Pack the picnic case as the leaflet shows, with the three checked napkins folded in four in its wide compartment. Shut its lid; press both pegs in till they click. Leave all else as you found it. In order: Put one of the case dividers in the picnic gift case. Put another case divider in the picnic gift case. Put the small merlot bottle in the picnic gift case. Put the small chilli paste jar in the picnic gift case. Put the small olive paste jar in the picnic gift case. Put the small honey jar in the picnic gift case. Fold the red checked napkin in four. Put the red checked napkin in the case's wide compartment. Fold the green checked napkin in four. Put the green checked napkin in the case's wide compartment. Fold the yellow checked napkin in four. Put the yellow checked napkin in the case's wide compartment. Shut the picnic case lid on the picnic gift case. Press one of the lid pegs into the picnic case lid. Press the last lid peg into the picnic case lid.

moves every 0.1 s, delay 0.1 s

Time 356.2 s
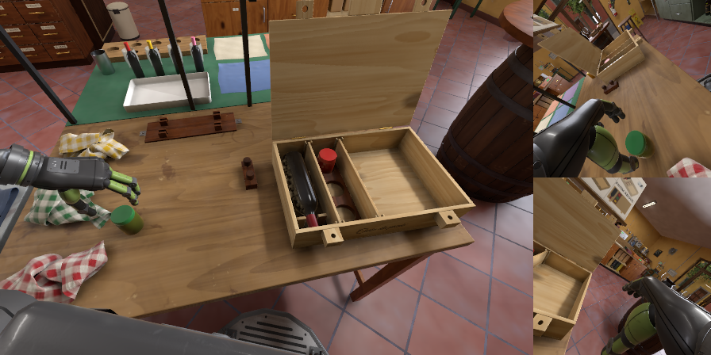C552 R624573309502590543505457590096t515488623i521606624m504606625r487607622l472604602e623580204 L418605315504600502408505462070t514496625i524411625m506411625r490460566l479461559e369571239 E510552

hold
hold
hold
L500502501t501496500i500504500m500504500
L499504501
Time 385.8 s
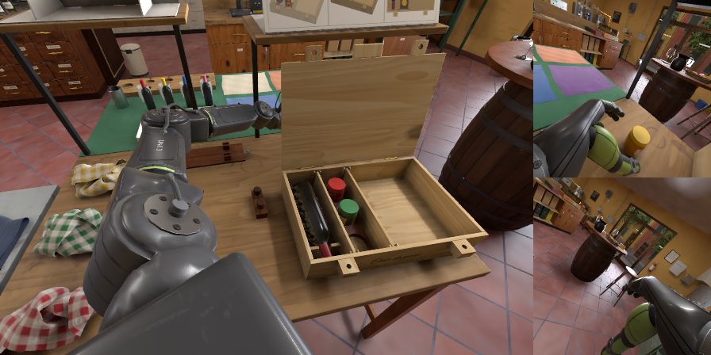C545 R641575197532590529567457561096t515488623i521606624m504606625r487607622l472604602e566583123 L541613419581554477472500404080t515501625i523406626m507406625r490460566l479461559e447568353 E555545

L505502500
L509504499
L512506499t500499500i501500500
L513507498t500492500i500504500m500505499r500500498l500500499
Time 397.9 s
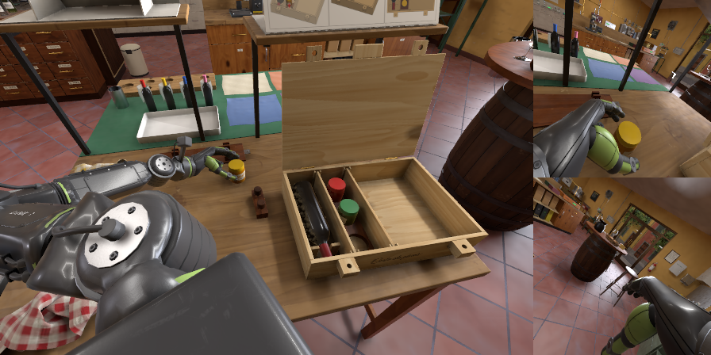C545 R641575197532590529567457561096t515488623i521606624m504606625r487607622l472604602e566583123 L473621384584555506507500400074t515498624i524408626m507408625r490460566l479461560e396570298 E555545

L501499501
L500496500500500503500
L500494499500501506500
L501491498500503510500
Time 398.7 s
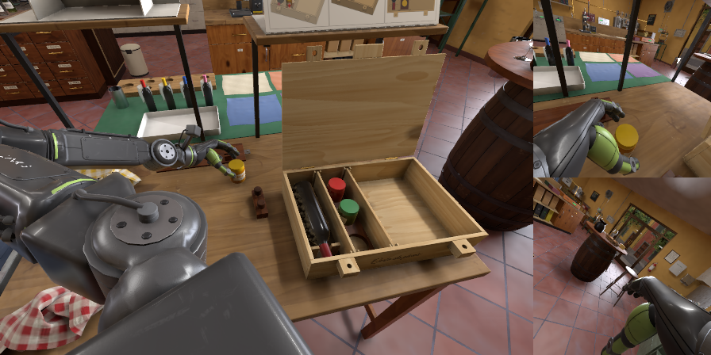C545 R642575197532590529567457561096t515488623i521606624m504606625r487607622l472604602e566583123 L473617383571571502502501400074t515498624i524408626m507408625r490460566l479461560e398545309 E555545

L503494500502504515500e528450525
L504496500502505515500
L503496500502505515500
L503496500502505515500
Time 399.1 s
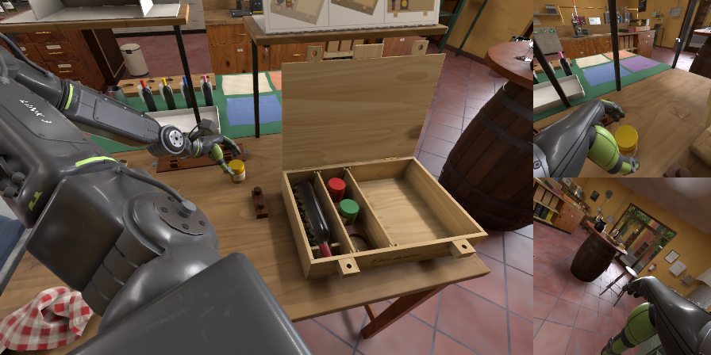C545 R641576197532590528567457561096t515488623i521606624m504606625r487607622l472604602e566583123 L473615383553585499494503400074t515498624i524408626m507408625r490460566l479461560e410523320 E555545

L504497500502505515500
L504498500502505515500
L504498500503505515500e547471516
L504499500503506515500e547476514
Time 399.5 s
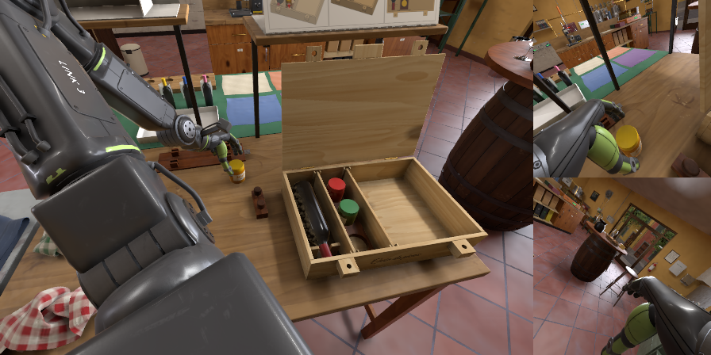C545 R641576197532590529567457561096t515488623i521606624m504606625r487607622l472604602e566583123 L473615383533594499486504401074t515498624i524408626m507408625r490460566l479461560e426509327 E555545

L504500499503507514500e541483510
L503500500504507514500e537487508
L502500500505507513500
L502500499504506511500
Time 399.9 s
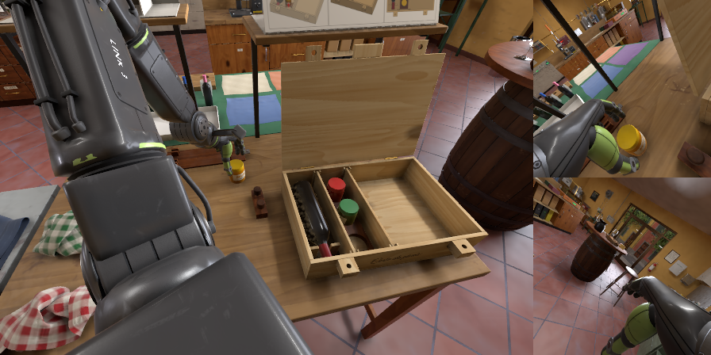C545 R641575197532590529567457561096t515488623i521606624m504606625r487607622l472604602e566583123 L473615383512599502475505403074t515498624i524408626m507408625r490460566l479461560e445500332 E555545

L501500499502504508500
L501500500501503505500
hold
hold
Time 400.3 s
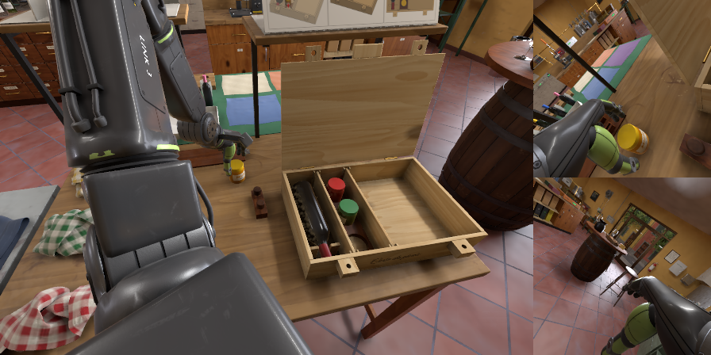C545 R641576197532590529567457561096t515488623i521606624m504606625r487607622l472604602e566583123 L474615383501600505469505405074t515498624i524408626m507408625r490460566l479461560e455498334 E555545

hold
hold
hold
L499499500
hold
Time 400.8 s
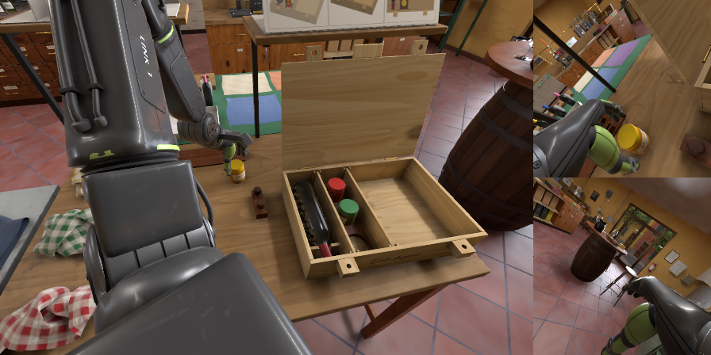C545 R641576197532590529567457561096t515488623i521606624m504606625r487607622l472604602e566583123 L473615383502600505469505405074t515498624i524408626m507408625r490460566l479461560e455498334 E555545

L499500500
hold
hold
L501500500501501499500t500495500i500504500m500505500
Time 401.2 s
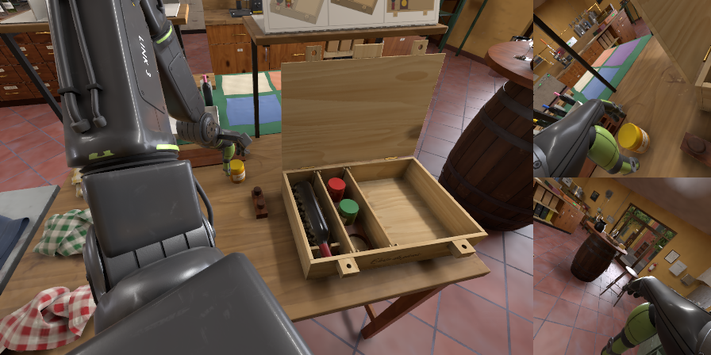C545 R641576197532590529567457561096t515488623i521606624m504606625r487607622l472604602e566583123 L473615383502600505469505405074t515498624i524408626m507408625r490460566l479461560e455498334 E555545

L501501500502502499500
L501503499503503499500t500495500i500504500m500505500
L501504499504504499500t500498500i500501500m500501500
L501504499505505498500t500491500i499505500m499505500r500500498l500500498
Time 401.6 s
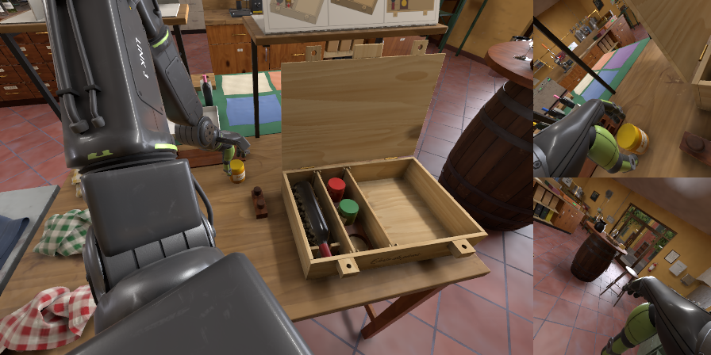C545 R641576197532590529567457561096t515488623i521606624m504606625r487607622l472604602e566583123 L474616383503600508466509407065t515493624i524412626m507413625r490460566l479461560e453499335 E555545

L501504499505505498500t500497500i500502500m500502500r500499500l501500500
L501503499503503499500t500491500i500505500m500506500r500499498l500499498
L501502500502502499500t500504500i500499500m500498500r500500501l500500501
Li500499500m500498500
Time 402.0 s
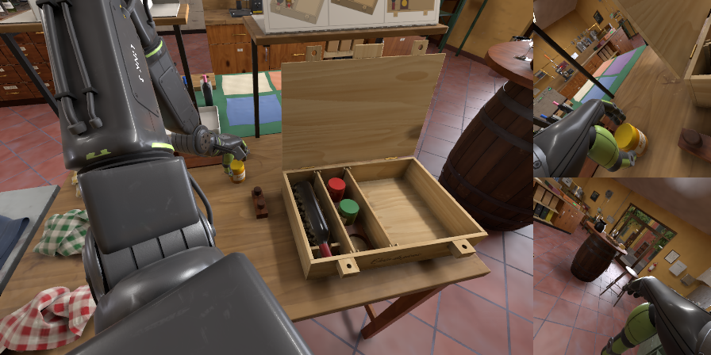C545 R641575197532590529567457561096t515488623i521606624m504606625r487607622l472604602e566583123 L474617382506599514460515409054t515486625i524416626m507418625r490459565l479461558e449502336 E555545

hold
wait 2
Lt500495500i500505500m500505500
hold
Lm500505500
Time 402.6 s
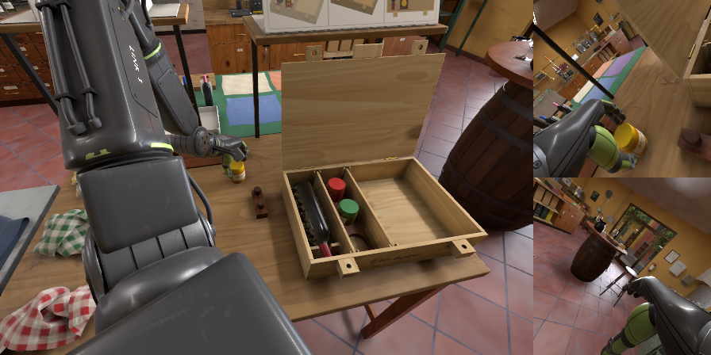C545 R641576197532590529567457561096t515488623i521606624m504606625r487607622l472604602e566583123 L474618382507599515460516410060t515491625i524416626m506416625r490460566l478461560e448503336 E555545

Lt500496500i500505500m500505500
Lt500496500i500505500m500505500
Lt500496500i500505500m500501500
Lt500496500i500505500m500499500
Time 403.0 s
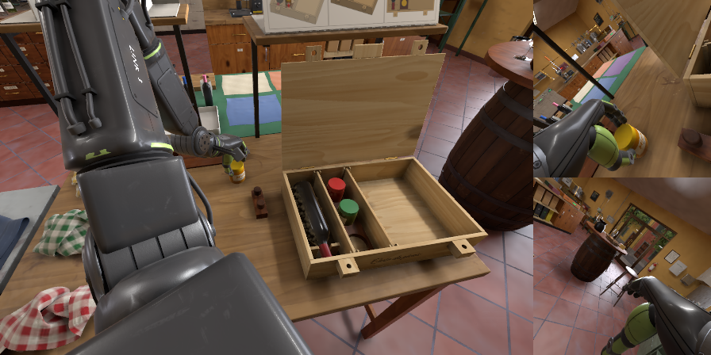C545 R641576197532590529567457561096t515488623i521606624m504606625r487607622l472604602e566583123 L474618382507599515460516410046t515484625i524423626m506422626r490460566l478461560e448503336 E555545

Lt500496500i500506500
Lt500496500i500501500
Lt500497499i500503499m500503499
Lt501488498i499507499m500507499r500500498l501499498
